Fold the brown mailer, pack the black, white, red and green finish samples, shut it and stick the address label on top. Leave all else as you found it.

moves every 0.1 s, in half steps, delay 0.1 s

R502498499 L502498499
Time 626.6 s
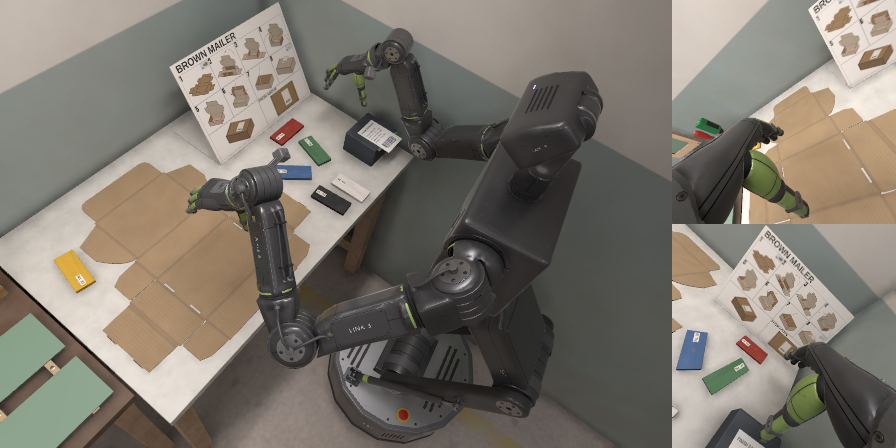C556 R532719509499600500412499548096t515488623i521606624m504606625r487607622l472604602e594732484 L465712398500600501587500451096t515512623i521394624m504394625r487393622l472396602e507712330

B500503499
B499510498
B497520496
B496530494
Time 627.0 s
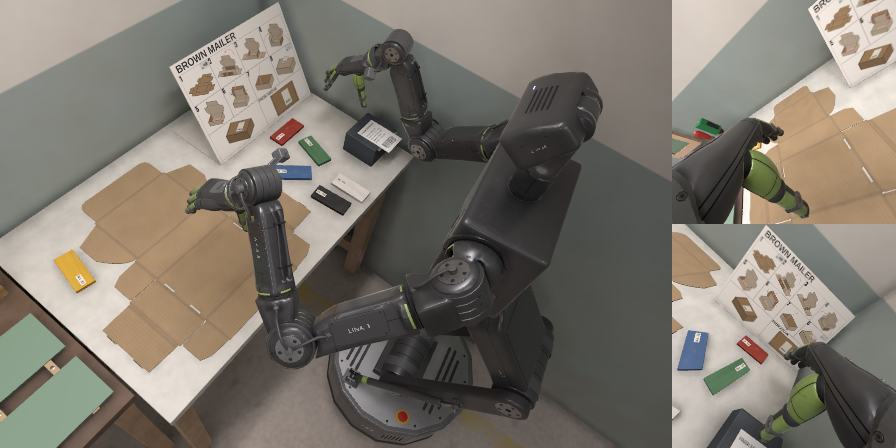C556 R532719508499600500413500548096t515488623i521606624m504606625r487607622l472604602e593732483 L465712397500600500587500451096t515512623i521394624m504394625r487393622l472396602e506712329

B495539491
B494546490
B493552489
B493557488
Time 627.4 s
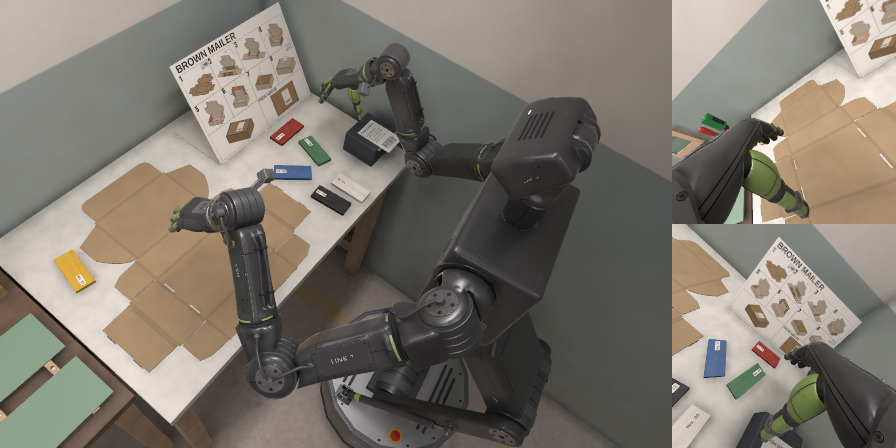C556 R529719494499600500414499550096t515488623i521606624m504606625r487607622l472604602e590732468 L459712385500600501586500449096t515512623i521394624m504394625r487393622l472396602e499712316

B492560487
B492562486
B492562486
B493561487
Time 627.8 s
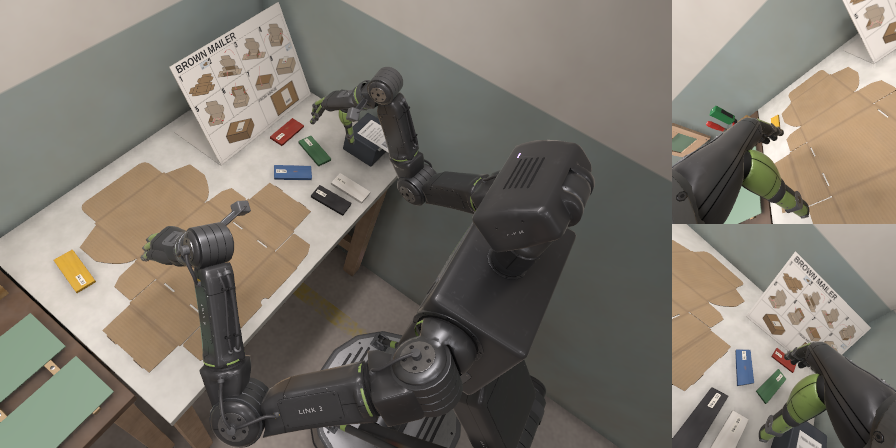C556 R523719471499600500416499554096t515488623i521606624m504606625r487607622l472604602e583732445 L448712365500600501583500445096t515512623i521394624m504394625r487393622l472396602e486712296

B493557488
B493553488
B494546489
B495539491
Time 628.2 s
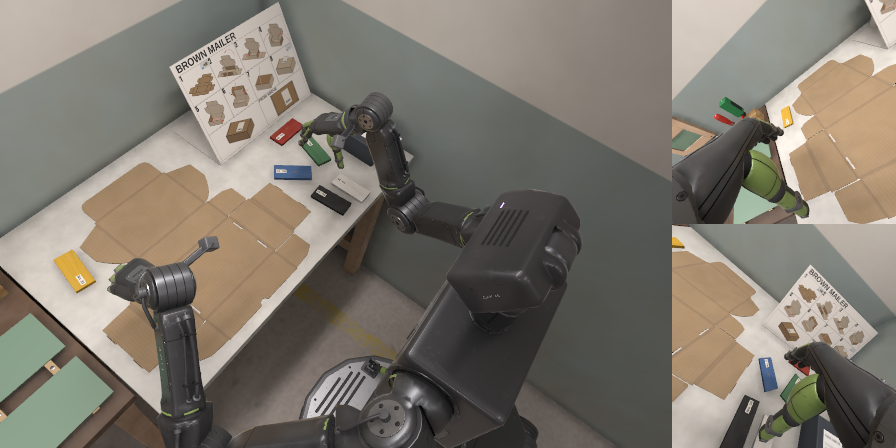C556 R516718450500600500418499557096t515488623i521606624m504606625r487607622l472604602e576732422 L437713348501600501581500442096t515512623i521394624m504394625r487393622l472396602e473712277

B496531494
B497522496
B498512497
hold
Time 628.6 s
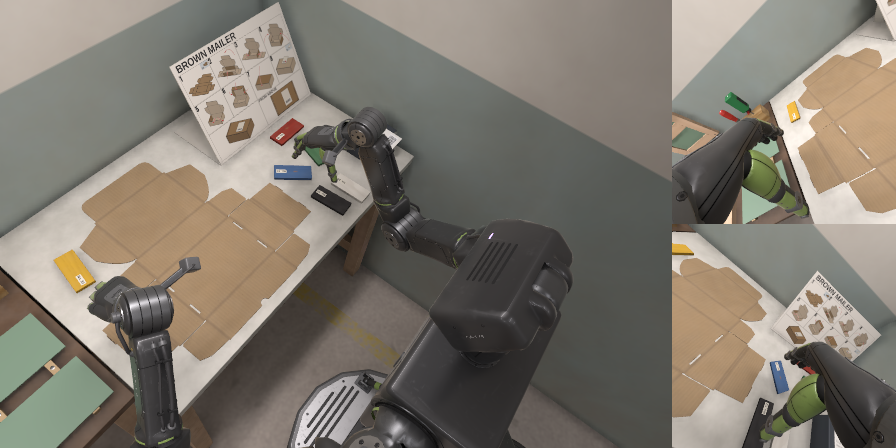C556 R512718441500600500419499559096t515488623i521606624m504606625r487607622l472604602e571732410 L432713340501600501580500440096t515512623i521394624m504394625r487393622l472396602e465712267

hold
hold
hold
hold
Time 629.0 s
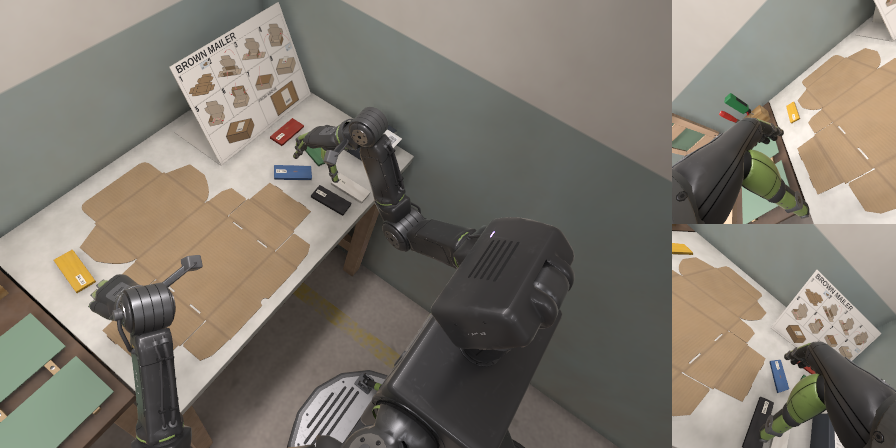C556 R513719442499600500419500559096t515488623i521606624m504606625r487607622l472604602e571732409 L432712340500600500580500440096t515512623i521394624m504394625r487393622l472396602e465712267

hold
hold
hold
hold
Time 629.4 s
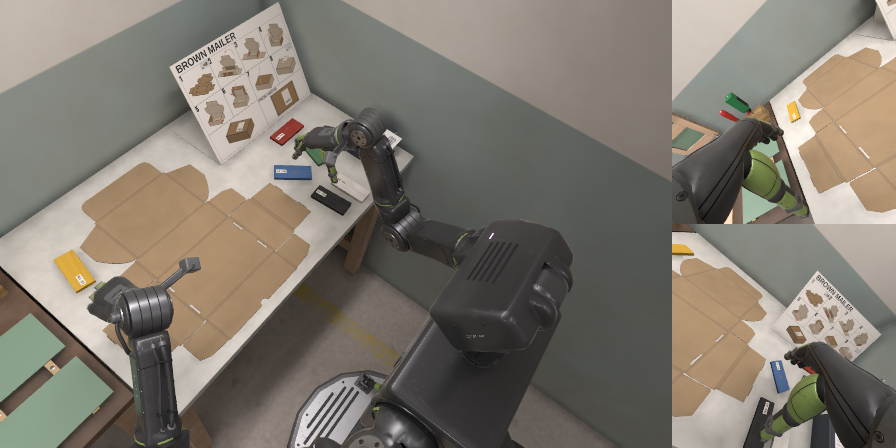C556 R513719441499600500419499559096t515488623i521606624m504606625r487607622l472604602e571732409 L432713340500600501580500440096t515512623i521394624m504394625r487393622l472396602e465712267

R502494499 L502494499
R502482499e500484500 L502482499e501484502
R502464499e500466500 L502464499e501466502
R502452499e500456500 L502452499e501456502
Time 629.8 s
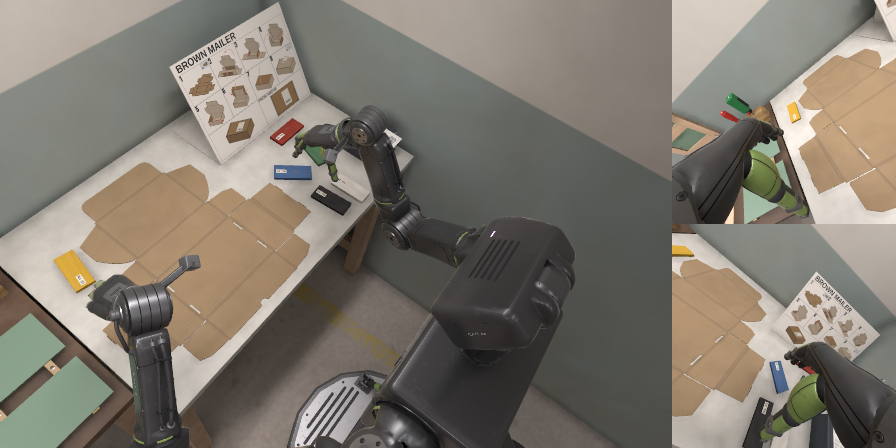C556 R513717441500600500419500559096t515488623i521606624m504606625r487607622l472604602e571731409 L432711340501600500580500440096t515512623i521394624m504394625r487393622l472396602e465711267

R502454499e498456501 L502452499e501456502
R502460499e502460499 L502458499e500460500
R502474499e501472497 L504474499e501472497
R504488499
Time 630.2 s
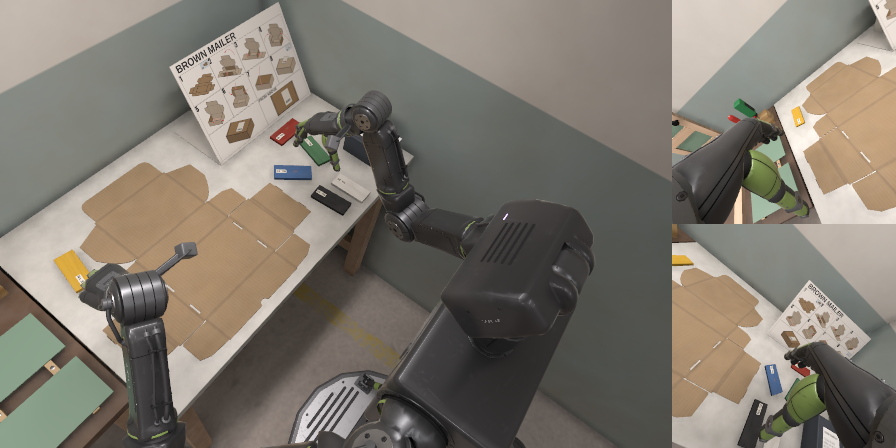C556 R513707441499600500419499559096t515488623i521606624m504606625r487607622l472604602e571721409 L432701340500600501580500440096t515512623i521394624m504394625r487393622l472396602e465701267

hold
hold
hold
L502496499
R492508501t500509501i500491501m500491500r500491500l500493504 L495508504t500491501i500509501m500509500r500510500l500507504
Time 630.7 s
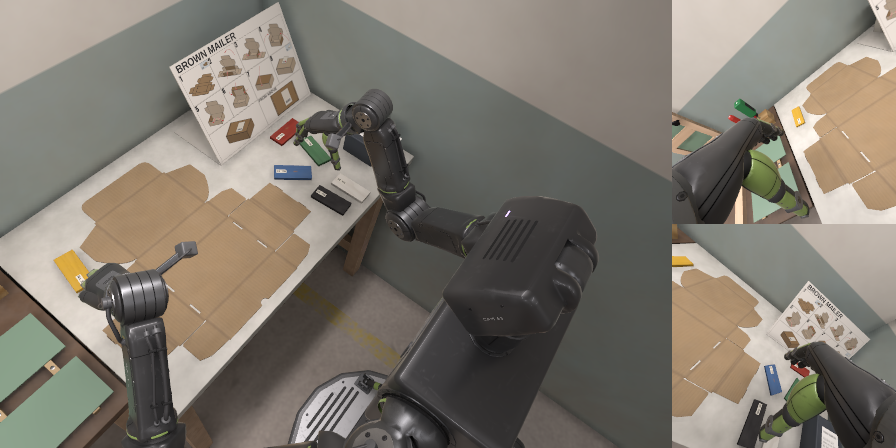C556 R513706441499600500419499559096t515488623i521606624m504606625r487607622l472604602e571720409 L432700340500600501580500440096t515512623i521394624m504394625r487393622l472396602e465700266

R466536507499500496500t500512501i500488501m500488500r500488500l500491505 L480540515497500497500t500489501i500512501m500512500r500512500l500509505
R445560511498500492500t500514501i500487500m500488500r500488500l501491504 L468568525494500496500t500486501i500513500m500512500r500512500l501509504
R437568514496500493500i500494500r500494500 L464578531494500496500i500506500
R439566511496500495500t500508501i500496501r500493500l500495502 L464578531494500496500t500492501i500504501r500506500l500505502
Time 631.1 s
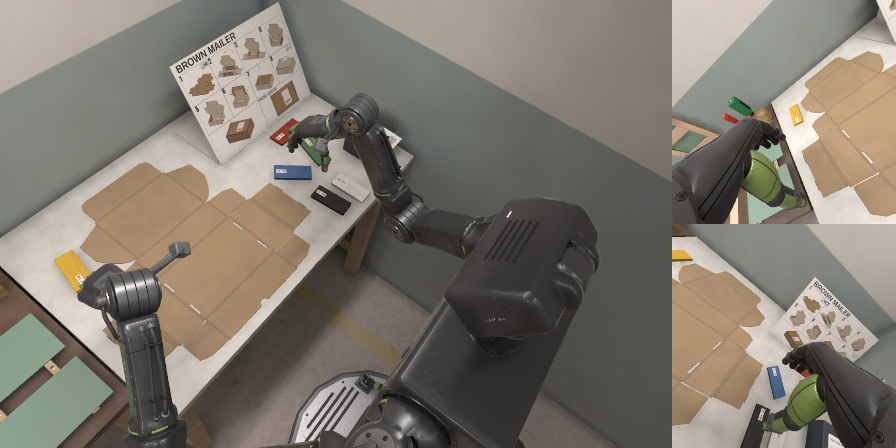C556 R506714442503600499419503559079t515500624i521593625m504595625r488595622l472596607e569721407 L428709343502600498580497440080t515501624i521407625m504405625r488405622l472404607e466702268

R439564511498500494500t500502500i500497500m500498500r500498500l500496502e488490502 L465576528494498496500t500498500i500503500m500502500r500502500l500504502
R440564511498500494500t500502500i500499500m500499500r500496500e485484507 L467576527495498497500t500495500i500503500r500504500
R441564513498500494500t501514499i500493500m500496500r500498500e479480507 L465576530495500497500t501483499i500508500m500505500
R441568513498500494500t500500499i500499500m500499500e477476507 L467578527494500496500t500501500i500501500m500501500
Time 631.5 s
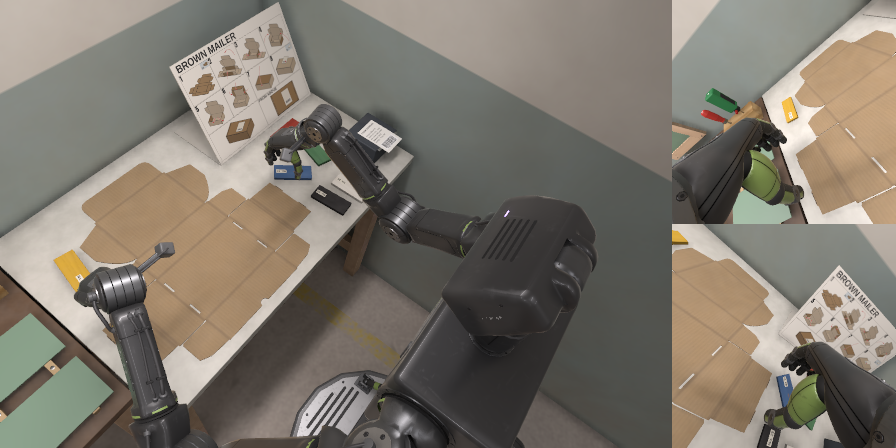C556 R492728445508600496420509559069t515506625i521588626m504591625r488590622l472590609e566719406 L420726350506600494580491441069t515494625i521412626m504409625r488410622l472410609e468705274

R445572511498500494500t500510500i500493500m500495500e475474508 L470580524494498496500t500505500m500503500
R457576510496502495500t499493500i500502500m500498500e479476507 L475580521495498497500
R475582508496502495500e483486499 L483584514495500497500
R492572507499500496500 L492572507495500497500
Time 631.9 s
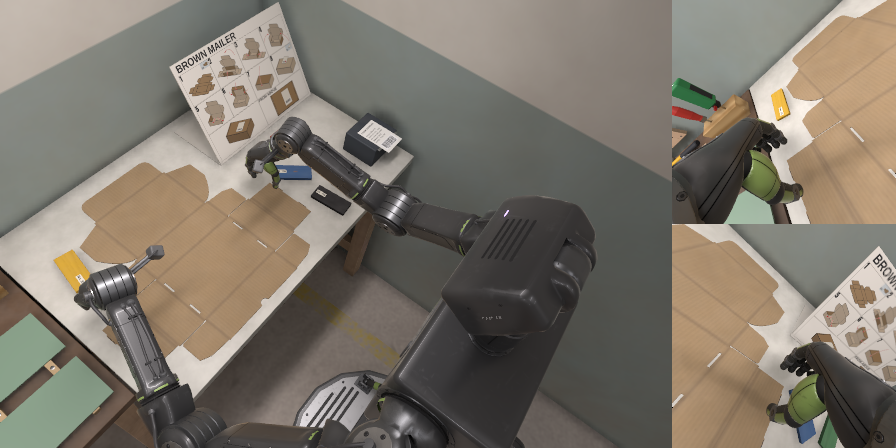C556 R480745448514599494420515558057t515513625i521584626m504587625r488588622l473590609e561714408 L413745355511599489580485442065t515493625i521413626m504412625r488412622l473410609e469706283

R498538501 L499536503
L502506499
hold
hold
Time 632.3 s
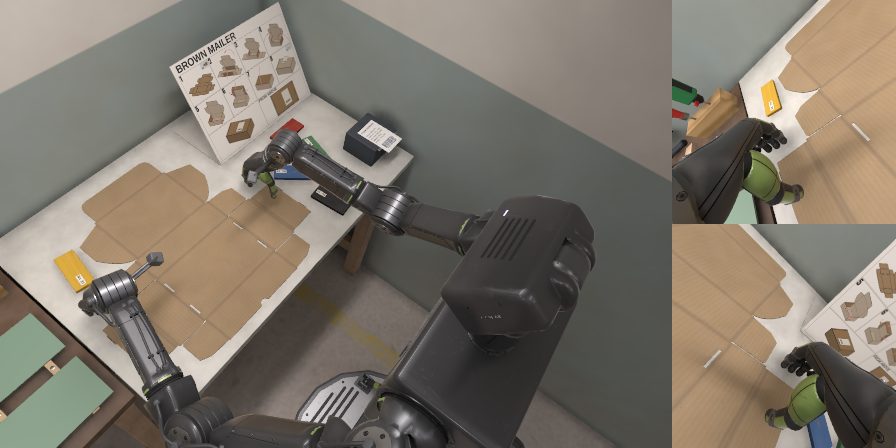C556 R479755449516598493421517558066t515507624i521587626m504587625r488588622l473590609e560714407 L412755356512598487580482442066t515493625i521413626m504413625r488412622l473410609e471708287

hold
hold
R502496499 L502494499
L504492499
L504494499
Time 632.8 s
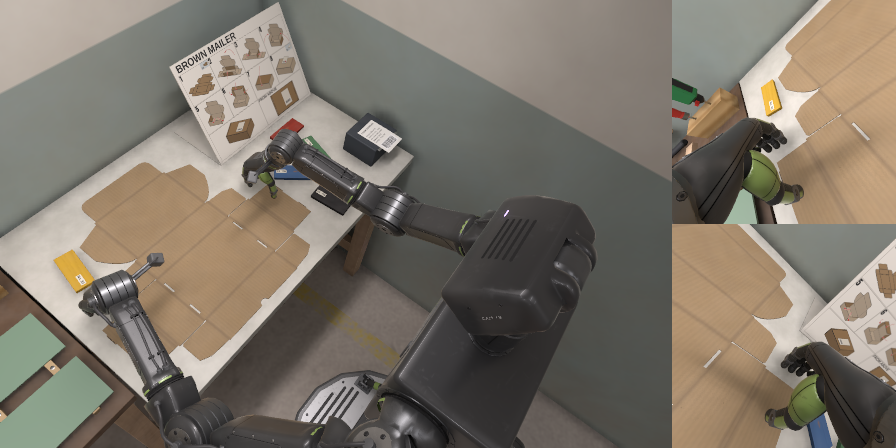C556 R479755449516598493421517558066t515506624i521587626m504587625r488588622l473590609e560714407 L412755356512598487580483443066t515493625i521413626m504413625r488412622l473410609e471708287

R504496499
hold
R502500499
R503520503498502501500 L503510501
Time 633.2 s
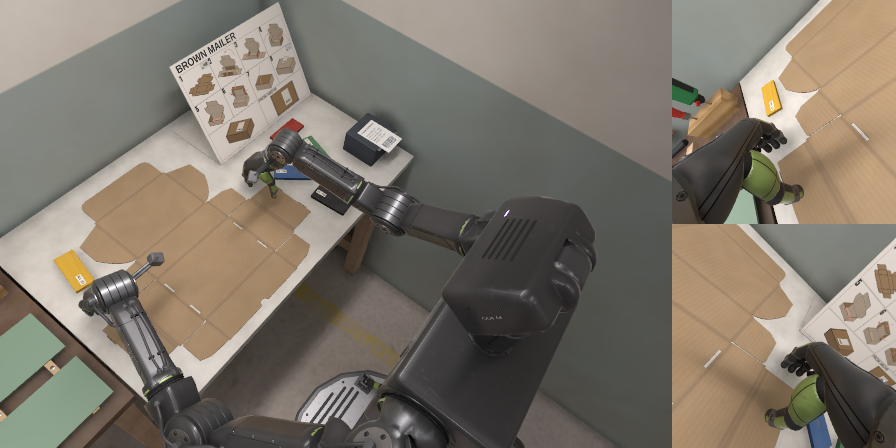C556 R479755449516598493421517558066t515506624i521587626m504587625r488588622l473590609e560714407 L412754356512598487580483443066t515493625i521413626m504413625r488412622l473410609e471708286

R504546507 L501524504
R504550505 L501532504
R503536501 L501532504502500499500
R503518497 L503530501
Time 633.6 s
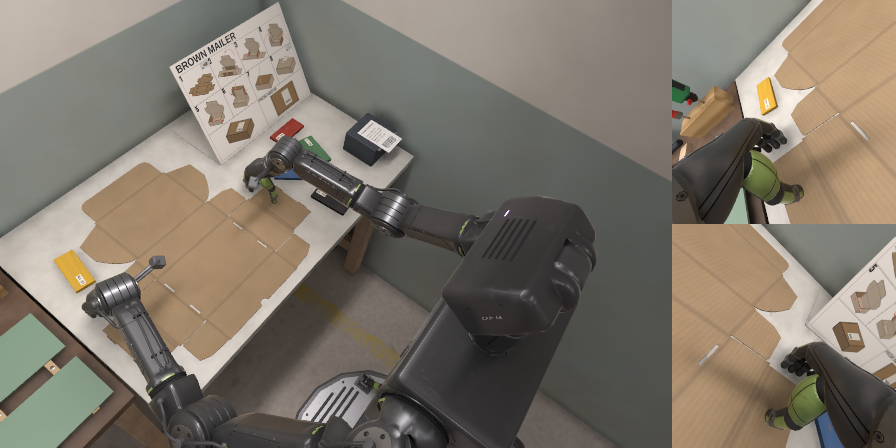C556 R479762450515599492421517559065t515506624i521585626m504587625r488588622l473590609e560714406 L412760357512598487580482442066t515494625i521413626m504413625r488412622l473410609e472709288

R507518496499500496500i500504500 L503528501
Ri501504500 L503520501
Ri501504500
Ri501505500 L503514497i501497500
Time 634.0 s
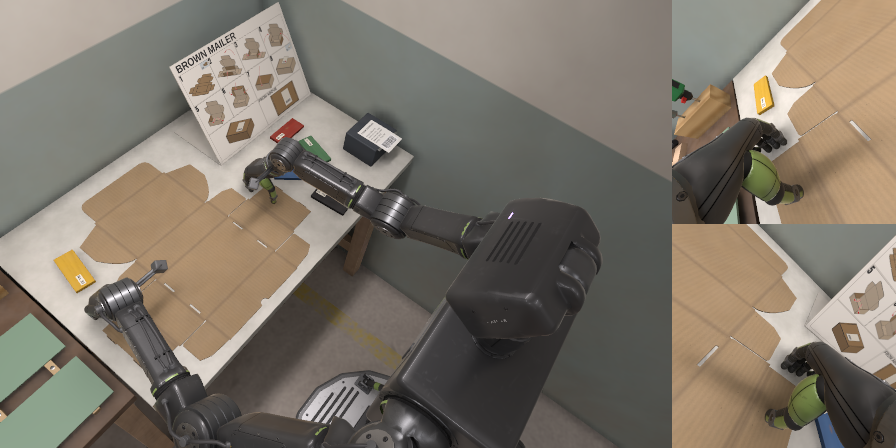C556 R479763450514599493421515559065t515506624i520585625m504587625r488588622l473590609e560714406 L411763358511599489580485442065t515494625i520416625m504413625r488412622l473410609e473710289

Li501496500
R507516496i501506500 Li501495500m500499500
R512510492 L510508493i501494500
R521504487i502507500 L519504488
R528502483 L528502483i502495500
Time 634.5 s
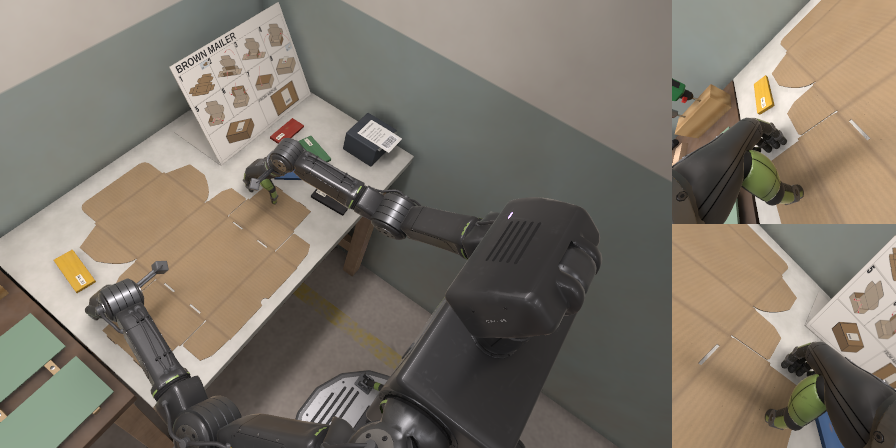C556 R480763449514599493421516559067t515506624i521589625m504588625r488588622l473590609e560715406 L412763357511599489580485442066t515494625i520413625m504413625r488412622l473410609e473710289

R533502479 L535504478
R542502474i501496500 L541504472
R547504470i500495500 L547504468i500504501
R553504468i499494500 L552504467i500505501m500501500
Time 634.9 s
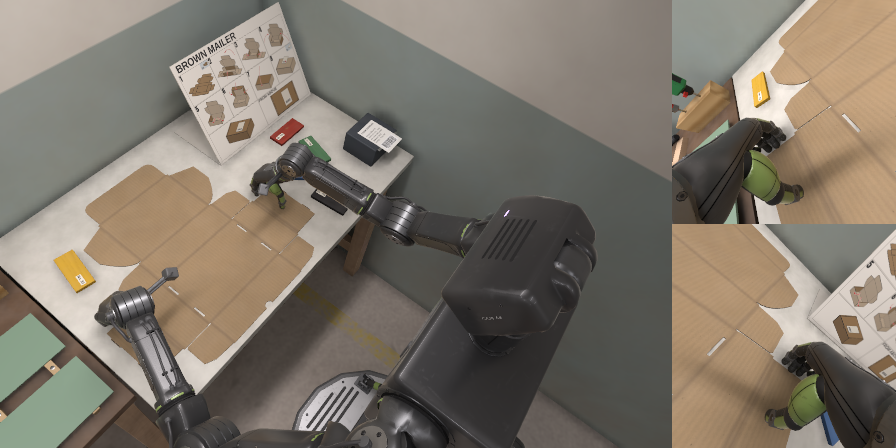C556 R486762445515599493421516559069t515506624i522593625m504588625r488588622l473590609e567721405 L419763353511599489580485442070t515494625i522407625m504412625r488412622l473410609e474714281

R557502467i499495501m500499500 L556504465i500506501
R558502465i499496501 L557504463i500507500
R560502464i499496501m500499500 L559504462i499507500e513512450
R560502464 L559504462m500501500
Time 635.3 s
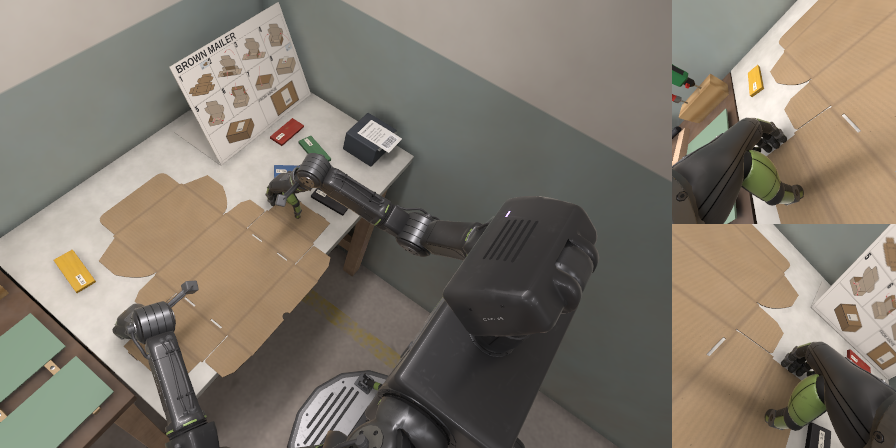C556 R497763438515599492421516559067t515506624i521589625m504588625r488588622l473590609e578728403 L430763346511599489580485442067t515494625i522411625m504412625r488412622l473410609e478719270

R558502465 L559504462i499504501
R554502466i500497500 L554504466
R549502470 L550504467
R542502474 L543504471i500504500
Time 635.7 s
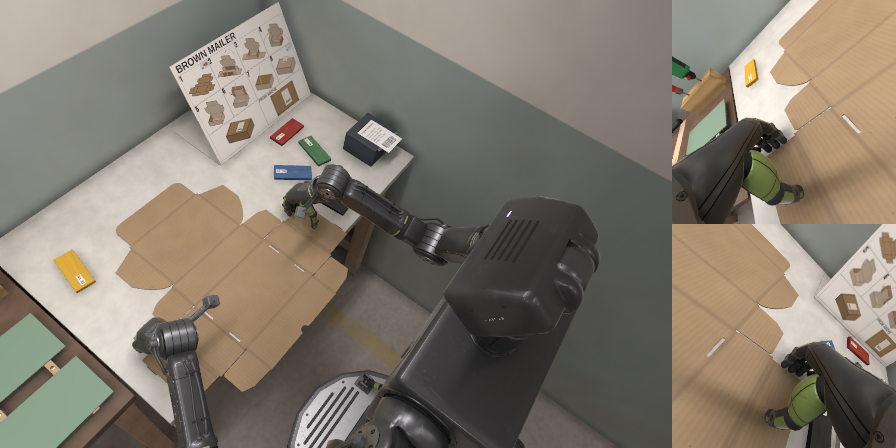C556 R509763431515599492421517559066t515506624i521587626m504587625r488588622l473590609e590733400 L441763339511599489580485442066t515494625i521412626m504413625r488412622l473410609e481722259

R535500478 L537502478
R519474479 L527476491i500504500
R498438482 L519440508
R482418476i500501500 L518418524i500499500
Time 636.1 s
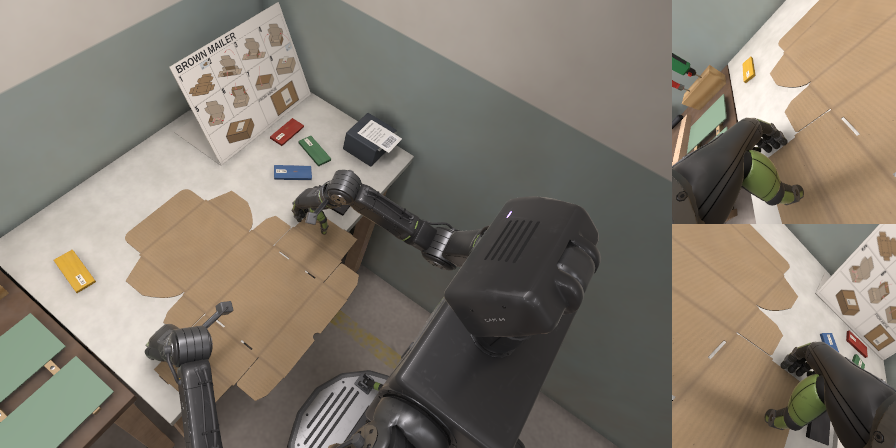C556 R514759426516598492421518559065t515506624i521585626m504587625r488588622l473590609e595735398 L447759336512599488580483442065t515494625i521416626m504413625r488412622l473410609e483722254

R479422467i500502500 L525420532i500497499
R488448475 L520448523
R496478489 L511478507i500498500
hold
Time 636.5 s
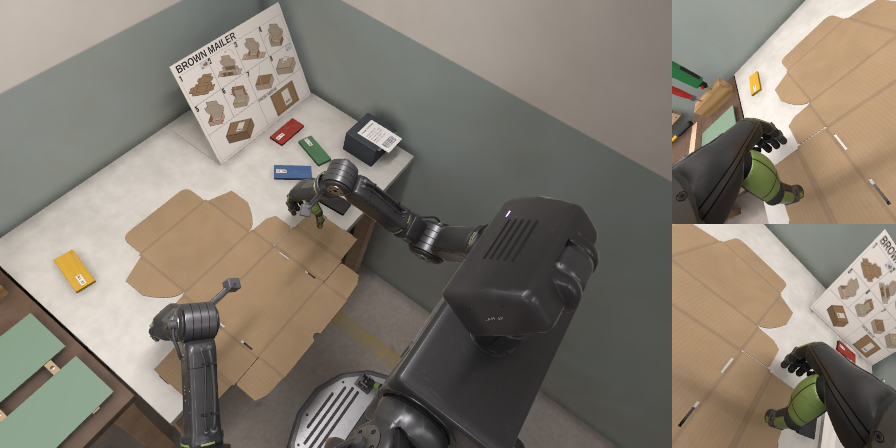C556 R510746421516598492421518559066t515506624i521587626m504587625r488588622l473590609e587732401 L451746341512598488580483442066t515494625i521414625m504413625r488412622l473410609e479720261

hold
hold
hold
L500500500
hold
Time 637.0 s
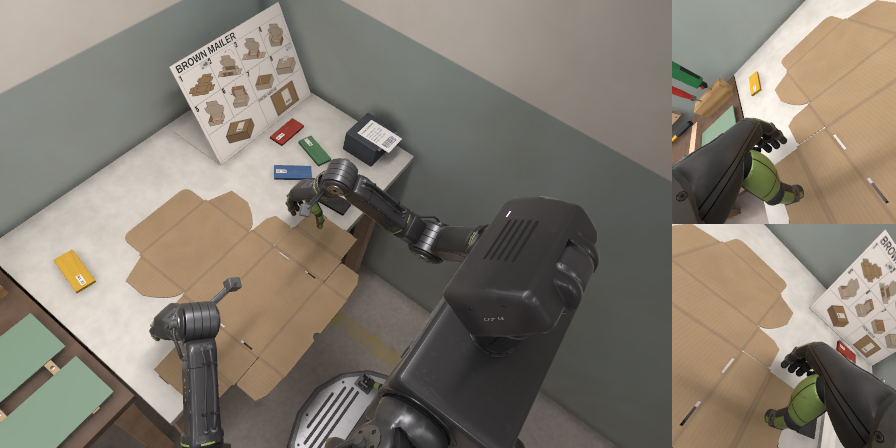C556 R510746421516598492421518559066t515506624i521587626m504587625r488588622l473590609e587732401 L451746341512598488580483442066t515494625i521413625m504413625r488412622l473410609e479720262

hold
R498506475501484504500t500496500i500504500m500504500r500504500l500504499 L493500498512500492500t500505499i500495500m500495500r500495500l500496498
R495514451502468508500t501485499i500516499m500516500r500515500l500508497 L485500499522498483500t500516499i500484500m500483500r500483500l499487494
R496516440504462507500t501484499i500514500m500516500r500513500l499513494 L482500497527496481500t500516499
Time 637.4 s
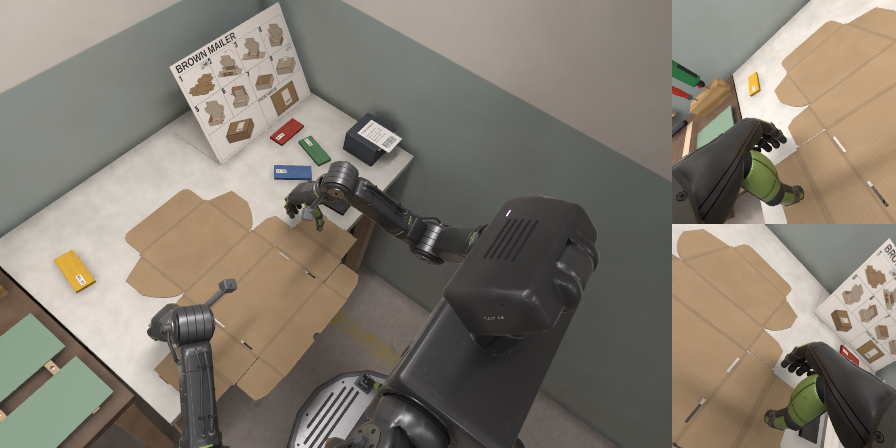C556 R510747418515599493416516552071t515504625i521590626m504590625r488591622l473591609e588733400 L450747341517598493579482442072t515497625i521409626m504410625r488409622l473409609e479720260

R496516440502462508500m500511500r500509500 L483500499529496480500l499490495
R494516443502464508500i500503500r500504500 L483500499529496480500i500498499m500497500
R494518443502464508500r500503500 L483500499527496479500l500496498
R494516443501462508500 L484502501527496479500
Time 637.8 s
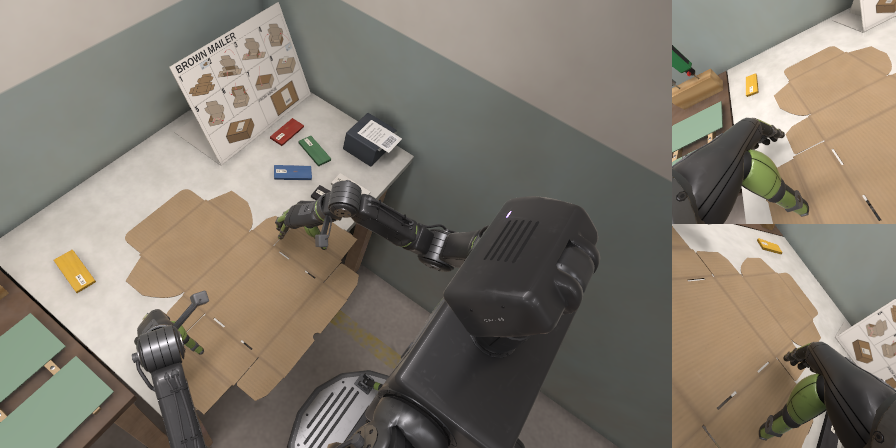C556 R508751405510599500404510527096t515489623i521603625m504604626r487604622l472602604e593735397 L447747342532594514578482440096t515511624i521399626m504396625r488395622l473400605e482722255

R497516444501464508500 L484502501527498481500
R497516444502464508500 L485502500527498481500
R496518442502462508500 L485502499527496481500
R495518445503464510500 L484502501527496481500
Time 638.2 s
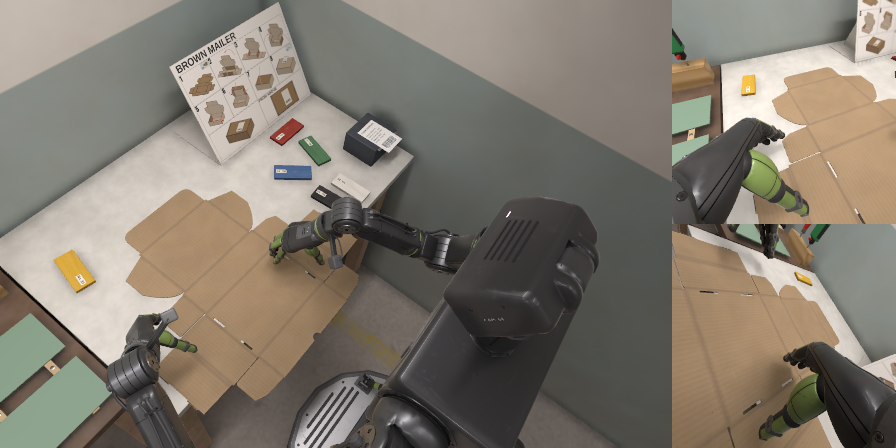C556 R506755393504600504400504499096t515489623i521602626m504604626r487605622l472602604e597737395 L443747343546582533576483438096t515511623i521400626m504396625r488395622l472397603e484723253

R496516449501466508500 L484502501529496480500
R498508467499478504500 L485504500529494480500
L485504500527496479500
R502498499 L484502503527496479500
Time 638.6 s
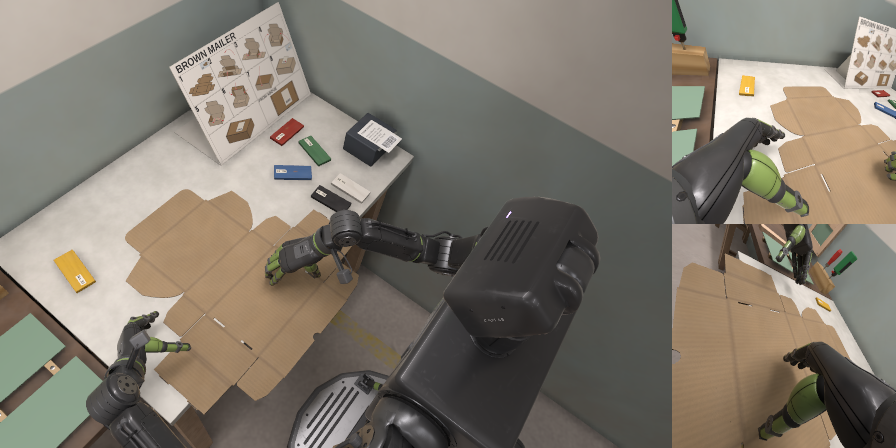C556 R505758384499600505402500479096t515489623i521602626m504604626r487605622l472602604e599737395 L440748344556565551576484437096t515511623i521400626m504396625r488395622l472397603e487726254

L484502503527496481500
L486504502527496481500
L488504502527496481500
L486504502527496481500
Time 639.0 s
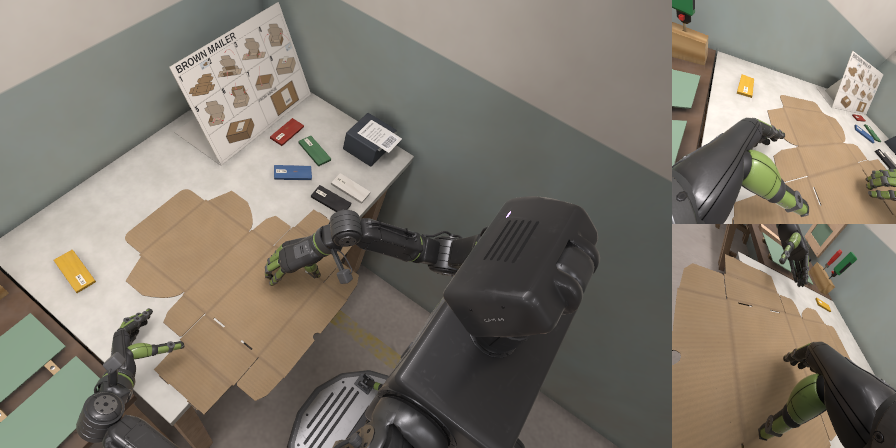C556 R505758384499600505402500479096t515489623i521602626m504604626r487605622l472602604e599737395 L436748345563546563575485436096t515511623i521400626m504396625r488395622l472397603e489728259

L486504502526498481500
L494502502515498489500
L501498502
L504498501500500500500
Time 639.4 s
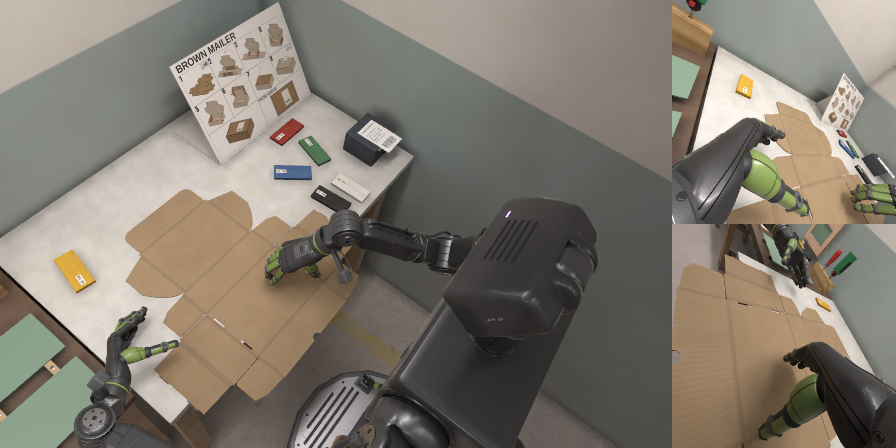C556 R505758384499600505402500479096t515489623i521602626m504604626r487605622l472602604e599737395 L433748346566526571575487435096t515511623i521400626m504396625r488395622l472397603e488729264

hold
L502496499
hold
hold
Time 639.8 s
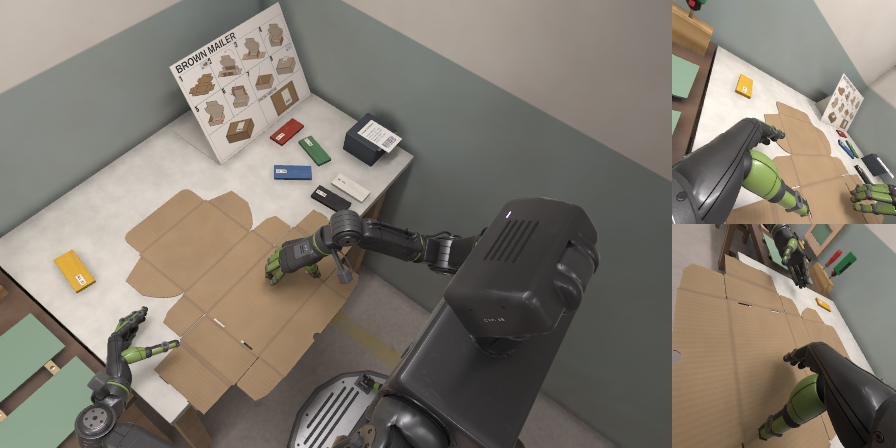C556 R505758384499600505402500479096t515489623i521602626m504604626r487605622l472602604e599737395 L434748346566526571575487435096t515511623i521400626m504396625r488395622l472397603e489729265

R502512499 L502500508499500498500
R502524499 L504502511
R503530501 L503500510
R503528501503500501500 L503498503498500501500
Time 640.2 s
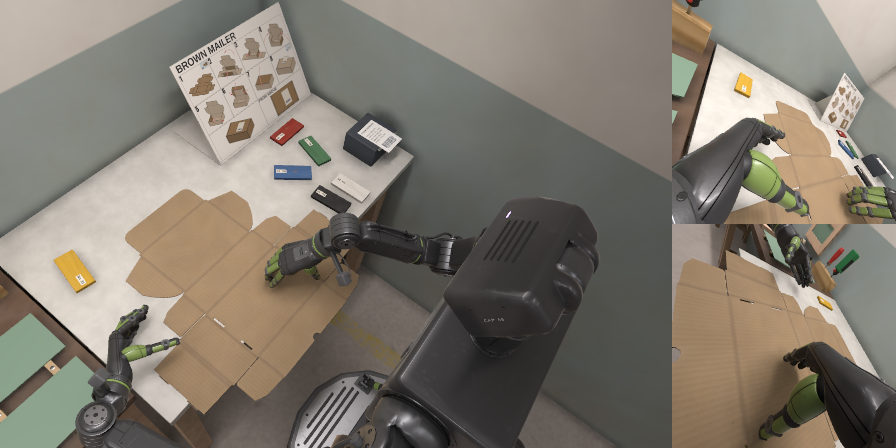C556 R505761384499600505402500479096t515489623i521602626m504604626r487605622l472602604e600738394 L434749347566525570575486435096t515511623i521400626m504396625r488395622l472397603e488729266

R504518499504500505500
R506508498507500510500
R508508498512500517500m500501500
R510510497516500522500i500503499m500501500
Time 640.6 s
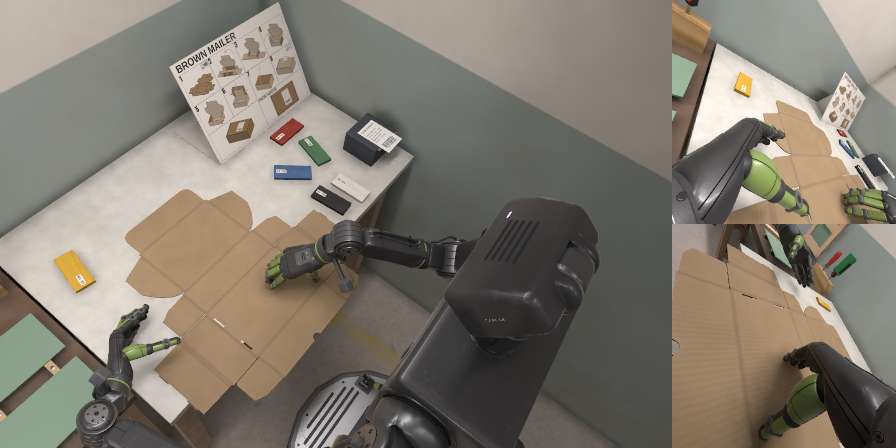C556 R505764384493599509402495479096t515489623i521602626m504604625r487605622l472602604e603738392 L434749347566526570575486435096t515511623i521400626m504396625r488395622l472397603e488729266

R511512496519500527500
R511512496520498529500t500502501i500504499
R511514496517498528500
R510514499516498524500i500501500m501502500
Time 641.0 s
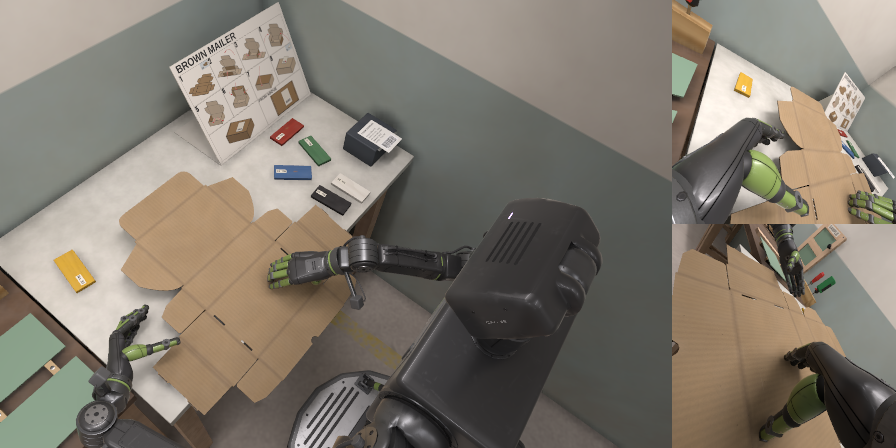C556 R506764383473594522405478477096t515488623i521605625m503604625r487605622l472602604e613740387 L434749347566526570575486435096t515511623i521400626m504396625r488395622l472397603e488729266

R508514499512498517500i500499500
R504514501507498510500t501502501
Rt502502501
Rm502500500
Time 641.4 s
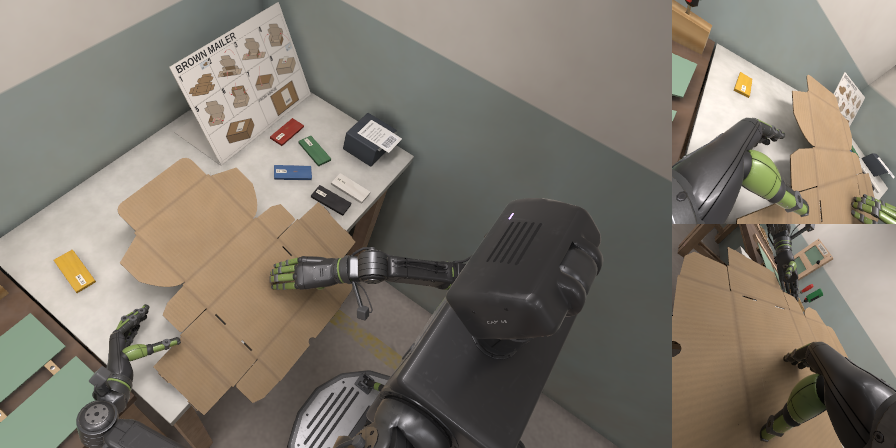C556 R506764383462588529408469475096t513489623i521601626m503605625r487605622l472602604e621740383 L434749347566526570575486435096t515511623i521400626m504396625r488395622l472397603e488729266

R502512506i500504499
Rt503503501m502499501
Ri501504499
Rt503503501m501498501
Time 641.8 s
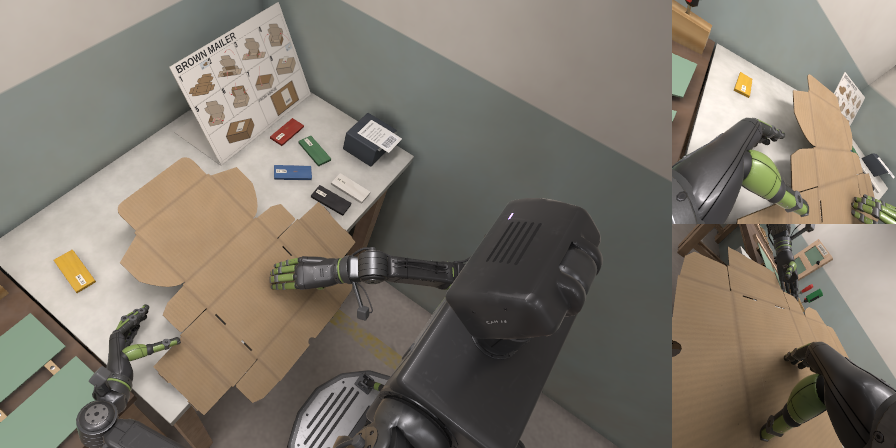C556 R506764383462588529408469475096t514489623i521603625m504606625r487605622l472602604e621740383 L434749347566526570575486435096t515511623i521400626m504396625r488395622l472397603e488729266

Rt503503501i501500500
Ri500499500 L499500504
Rt504503501m501497500
hold
Rt504504501m500497501
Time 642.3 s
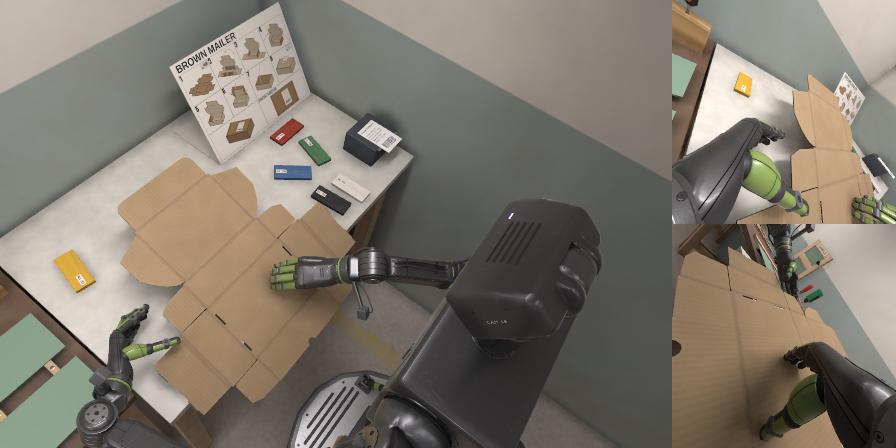C556 R506764383462588530408469475096t514489623i522604625m504606625r487605622l472602604e621740383 L434749347566526570575486435096t515511623i521400626m504396625r488395622l472397603e488729266

Rm500496501
L502504514
L508512537
Rm500495501 L516514558
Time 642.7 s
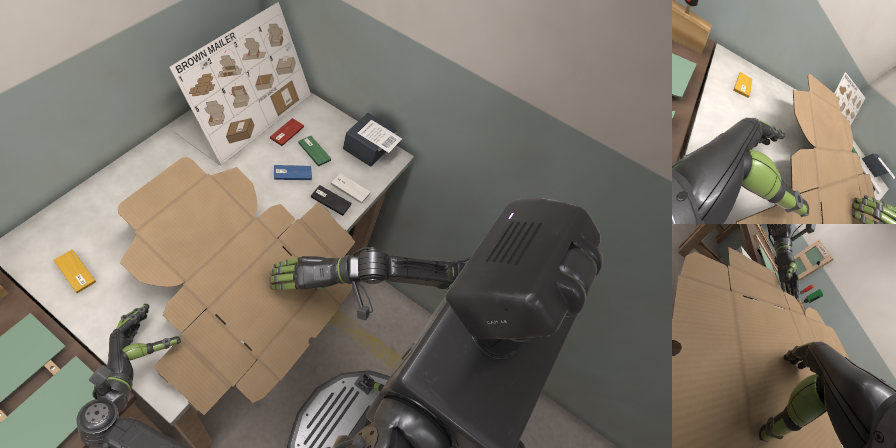C556 R506764383462588530408469474096t514489623i522604624m504606625r487605622l472602604e621740383 L434749348566526570575486435096t515511623i521400626m504396625r488395622l472397603e488729267

Rt504505501 L523506566
L524498562
Rt504506501 L520494550
R501512504497500499500t504505501m500494501 L515492535
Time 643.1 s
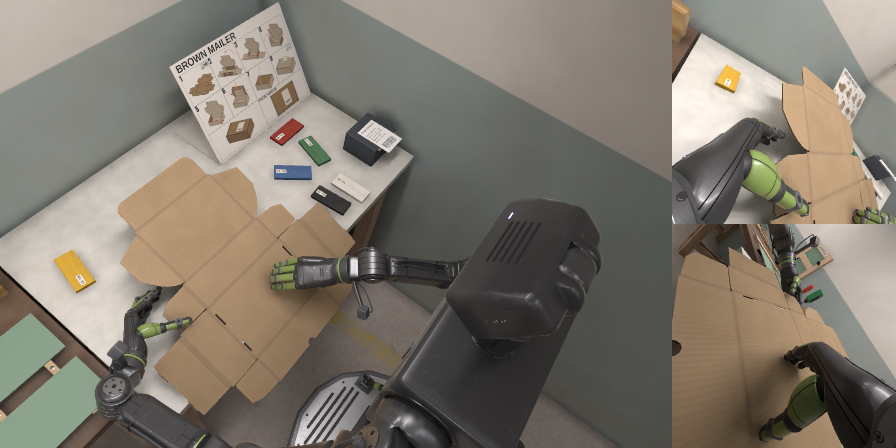C556 R506764383462588529408469474096t515488623i522604624m504606625r487605622l472602604e621740383 L438751361566526570575486435096t515511623i521400626m504396625r488395622l472397603e489730274

R499514504496502495500m500494502 L510492518
R496512506492502488500t504504501m500493502 L506492504
R494512506487502479500 L503492501
R492512507485504473500 L502494499i501495499
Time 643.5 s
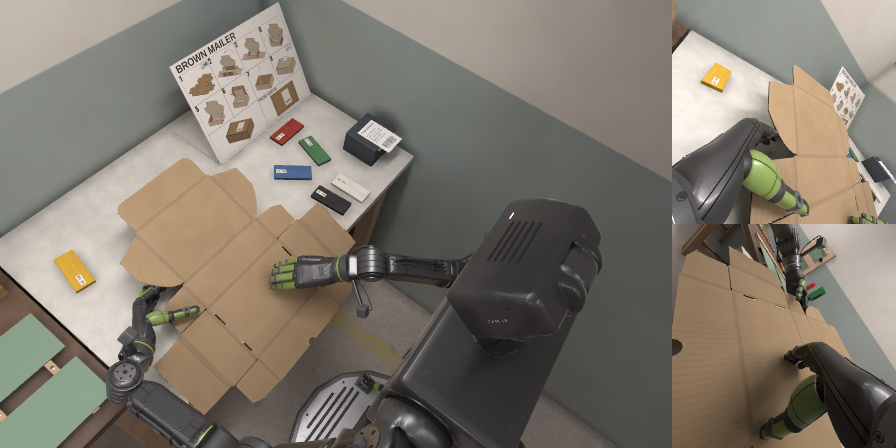C556 R506764383466590527407472475096t515490623i522604624m504606625r487605622l472602604e619740384 L441749366566526570575486435096t515511623i521400626m504396625r488395622l472397603e491731276

R494512506483504468500m500493501 L506496498i501494498
R494512508480504464500 L507496496
R496514508482502464500 L505496496
R498512507485502465500m500495502 L507496496i502500500
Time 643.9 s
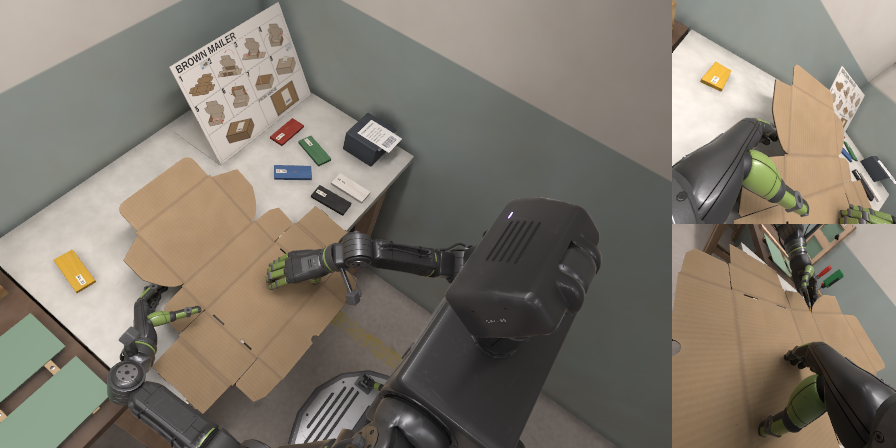C556 R505764383485598516403488479096t518492624i522604624m504604625r487605622l472602604e608739390 L442749365566526570575485435096t515511623i520394624m504396625r488395622l472397603e491731274

R500510506487502466500t498498500 L507494496
R502510508493494473500t497497500 L513486494499502504500i503502501
R504512511497480484500t497497500m499497502 L522474489498506507500
R503516516501470491500 L531468484497510509500i503503501
